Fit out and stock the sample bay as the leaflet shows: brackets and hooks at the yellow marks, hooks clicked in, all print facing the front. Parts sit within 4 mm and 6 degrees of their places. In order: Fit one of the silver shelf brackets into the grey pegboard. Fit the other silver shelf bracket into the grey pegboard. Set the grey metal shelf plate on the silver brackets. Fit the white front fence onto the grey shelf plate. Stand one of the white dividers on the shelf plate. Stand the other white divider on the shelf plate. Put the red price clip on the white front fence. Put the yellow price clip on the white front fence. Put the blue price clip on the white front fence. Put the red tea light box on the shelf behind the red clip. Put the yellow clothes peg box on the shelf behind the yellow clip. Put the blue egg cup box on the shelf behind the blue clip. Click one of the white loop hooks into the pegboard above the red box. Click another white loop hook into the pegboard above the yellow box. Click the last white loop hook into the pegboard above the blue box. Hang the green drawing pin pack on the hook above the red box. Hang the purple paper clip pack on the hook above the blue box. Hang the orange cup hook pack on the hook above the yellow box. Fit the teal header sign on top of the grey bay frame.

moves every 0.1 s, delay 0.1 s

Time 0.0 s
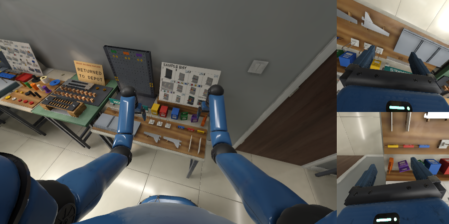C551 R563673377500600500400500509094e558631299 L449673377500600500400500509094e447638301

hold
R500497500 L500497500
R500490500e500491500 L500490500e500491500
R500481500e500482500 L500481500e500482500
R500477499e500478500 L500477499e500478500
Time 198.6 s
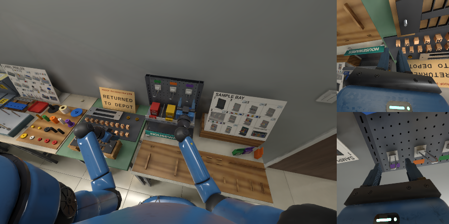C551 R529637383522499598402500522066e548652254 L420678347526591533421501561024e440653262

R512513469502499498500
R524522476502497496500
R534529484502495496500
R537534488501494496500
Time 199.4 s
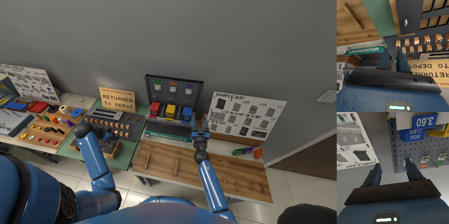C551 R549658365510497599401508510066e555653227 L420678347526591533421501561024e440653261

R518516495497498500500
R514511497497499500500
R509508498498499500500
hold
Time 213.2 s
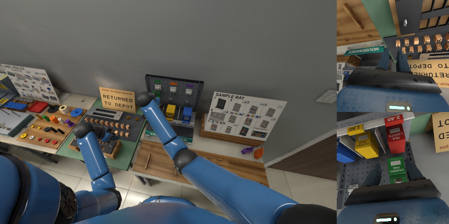C551 R483649389514577562402500522066e518629290 L420678347526591533421501561024e440653262

R547516484494496499500
R549517487494495499500
R548515488494495499500
R548514486494495499500
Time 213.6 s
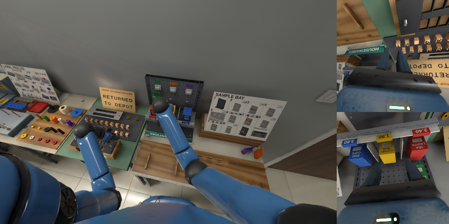C551 R498654381511581558401502516066e530639283 L420678347526591533421501561024e440653261

R547514486495495500500
R547514486496495500500
R548513486496495500500
R548513486496495501500
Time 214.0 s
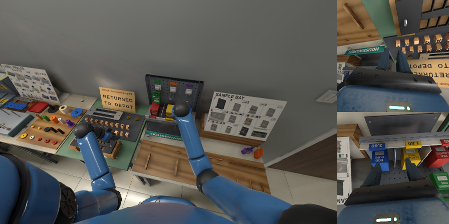C551 R522662374506586551400503507066e542645276 L420678347526591533421501561024e440653262

R547513486497496501500
R547513486497496501500
R547513486498496502500
R547514487499496502500
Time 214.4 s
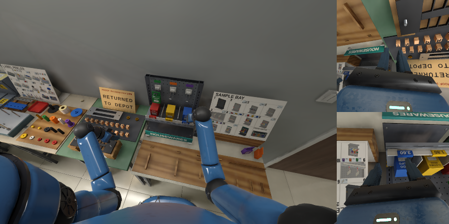C551 R543667368501588547400501499066e550649268 L420678347526591533421501561024e440653261

R547514488499496502500
R547514488500497502500
R546516488500498502500
R546516489501498502500
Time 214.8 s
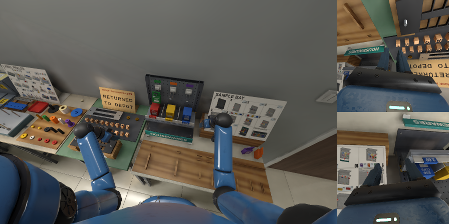C551 R561673363495589546400498494066e557651261 L420678347526591533421501561024e440653262

R546516490502498502500
R547518491502498501500
R547518492503498501500
R546518492504498501500
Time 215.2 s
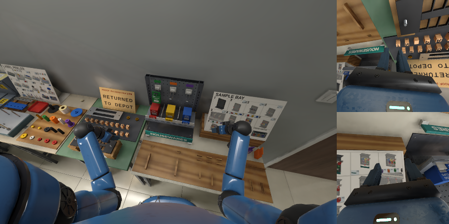C551 R584681357490587548401495489066e561651258 L420678347526591533421501561024e440653261

R546518492504499500500
R546519491504500500500
R546519490505500500500
R546519489505500499500
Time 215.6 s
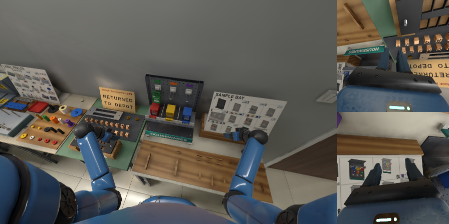C551 R604690353488584553401494487066e566651257 L420678347526591533421501561024e440653261

R546518487504501499500
R545518486504502498500
R544518485505502497500
R541517483504502498500
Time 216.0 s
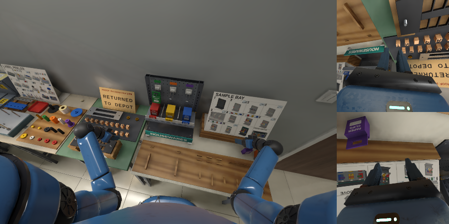C551 R622697348488581558401495487066e573650258 L420678347526591533421501561024e440653261

R531512486503502498500
R519507490502501498500
R511504494501501499500
R507502497
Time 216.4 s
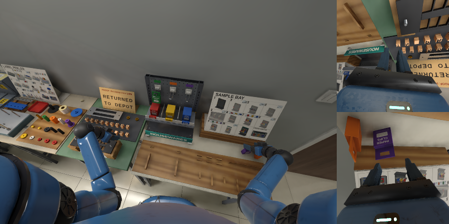C551 R638704341492577563401499489066e578648258 L420678347526591533421501561024e440653261

R504502498
R503501498500501499500
hold
hold
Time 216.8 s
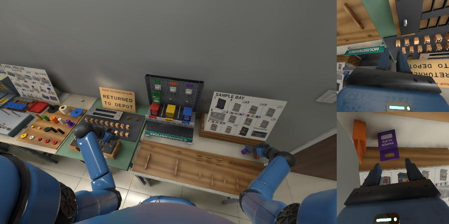C551 R641705340493577564400500490066e579648258 L420678347526591533421501561024e440653261

hold
R500500500
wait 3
R500513500501499500500
R500527499
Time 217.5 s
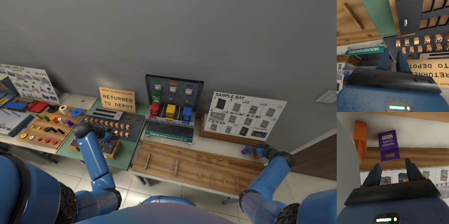C551 R641705340494577564400500490066e579648258 L420678347526591533421501561024e440653261

R500532499
R500530500
R500525500
R500518499
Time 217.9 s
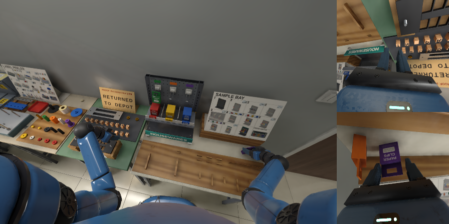C551 R641718340493576564401500489066e582646260 L420678347526591533421501561024e440653261

R500509499
hold
hold
hold
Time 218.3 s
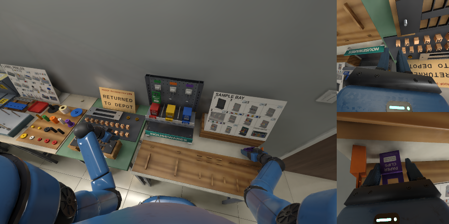C551 R641723340493576564401500489066e584646261 L420678347526591533421501561024e440653261

hold
R500500500500499500460
R500500500500499500460
R500500500500500500460
hold
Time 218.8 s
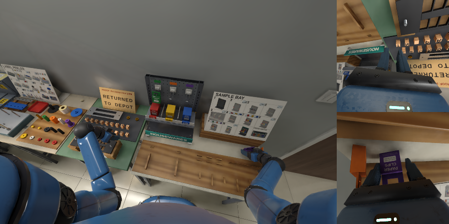C551 R641723340493576564401500489066e585645261 L420678347526591533421501561024e440653261

R500499500500500500460
R500499500500500500490
R500500500500500500490
R500500500500500500490
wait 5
R499488500
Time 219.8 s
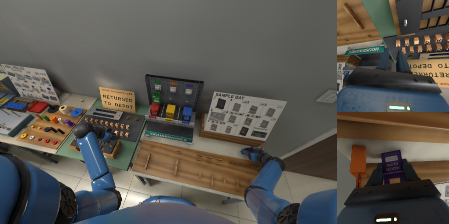C551 R641723340493576564401500489052e585645261 L420678347526591533421501561024e440653261

R496477501
R484471505498500501500
R472469509496500501500
R463472511495500501500
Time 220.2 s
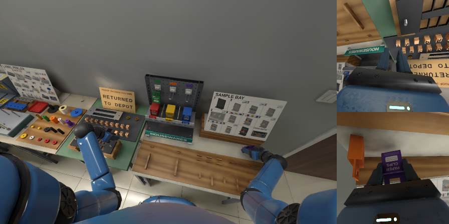C551 R639716340493577564401500489052e579648259 L420678347526591533421501561024e440653261

R458476512495500500500
R456479511495501500500
R456479511495501499500
R456479510496501499500
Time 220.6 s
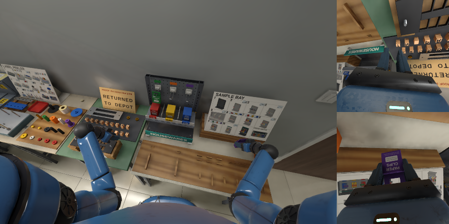C551 R620703346493582557400499490052e569651255 L420678347526591533421501561024e440653261

R456478509497501499500
R457476509498501498500
R458475509499501497500
R457475508500501497500
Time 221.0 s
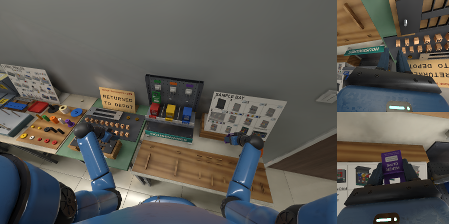C551 R601693351497585552400501493052e561652252 L420678347526591533421501561024e440653261

R458474508501501498500
R459473508501501498500
R459472508502501498500
R459472509502502498500
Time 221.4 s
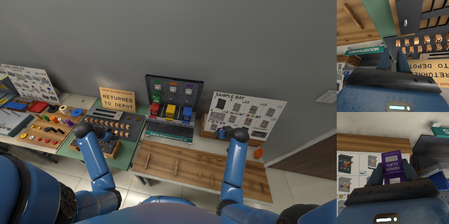C551 R582682354502585553400506495052e557653250 L420678347526591533421501561024e440653261

R459473510503503499500
R459473512504503500500
R459473514504504500500
R459474517504505501500
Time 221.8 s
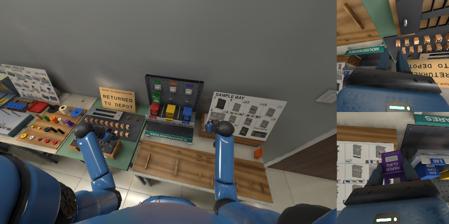C551 R564670359507582556400508499052e555653253 L420678347526591533421501561024e440653261

R460475519504506502500
R461477521504506503500
R461477522504507503500
R462477522503507503500
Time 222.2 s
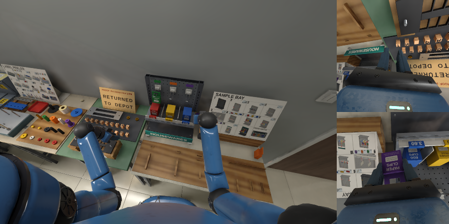C551 R547659367510579560401506509052e550651263 L420678347526591533421501561024e440653261

R464478520503506503500
R472483514503505502500
R482489509502503502500
R490493505
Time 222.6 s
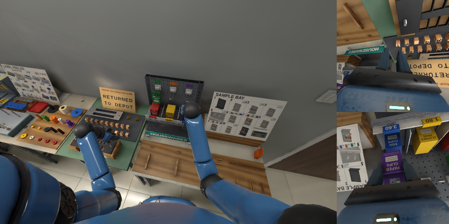C551 R533651375513577563402502518052e544646274 L420678347526591533421501561024e440653261

R494495503501501501500
R496497501
R498498501
R499499501
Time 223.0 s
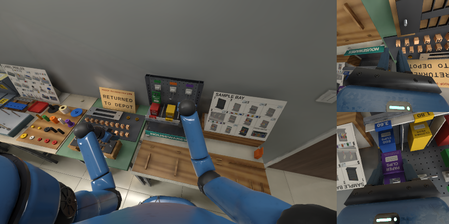C551 R528648378514576563402500521052e541645276 L420678347526591533421501561024e440653261

hold
hold
hold
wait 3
R501500506500502500500
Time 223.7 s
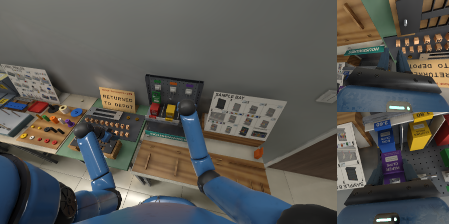C551 R528648378514576564402500521052e541645276 L420678347526591533421501561024e440653261

R503500513501503500500
R503500516
R503500517
R504499518
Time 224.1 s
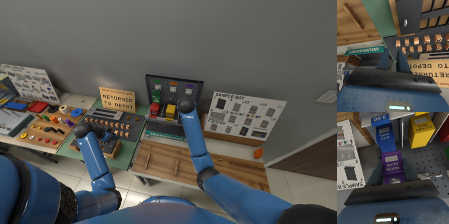C551 R529648383515576564403500524052e541643280 L420678347526591533421501561024e440653261

R504500517
R503501512
R502503507
hold
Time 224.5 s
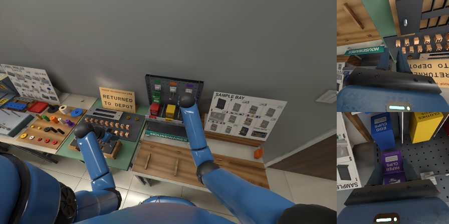C551 R531648390515576564403500524052e541641284 L420678347526591533421501561024e440653261

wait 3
R500500500500500500515
R500500500500500500514
hold
hold
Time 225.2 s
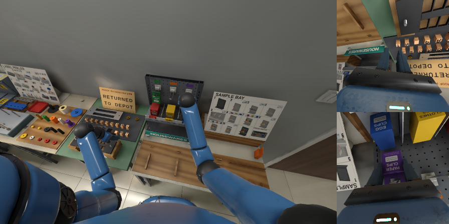C551 R531649391515576564403500524052e541641285 L420678347526591533421501561024e440653261

hold
hold
hold
hold
R497498488
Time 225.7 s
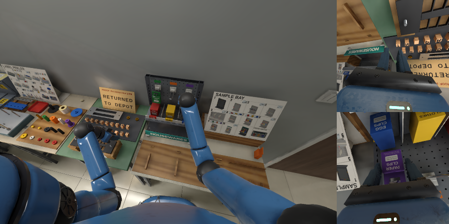C551 R531649391515575564403500524066e541641285 L420678347526591533421501561024e440653261

R495497475
R498499467499498500500
R505503466498496499500
R519512472496491498500
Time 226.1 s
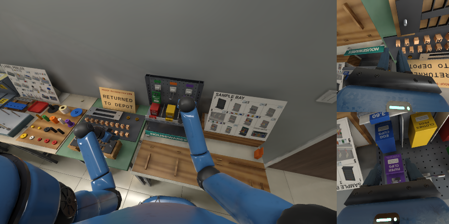C551 R530648382514576564403500522066e542644278 L420678347526591533421501561024e440653261

R533520480494487497500
R540523486494484497500
R541523488494484497500
R540523488495484497500
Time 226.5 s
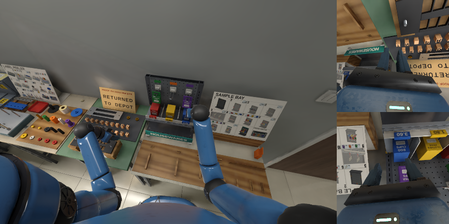C551 R539654372508579560400504507066e549649269 L420678347526591533421501561024e440653262

R540523488495483498500
R540524486495483498500
R541524486496484498500
R541525486496484498500
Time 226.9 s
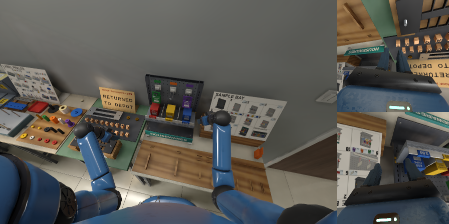C551 R557665367495584554402507481066e556651263 L420678347526591533421501561024e440653261

R541525486495484498500
R541525486495484499500
R541525487496484499500
R540526487496484498500
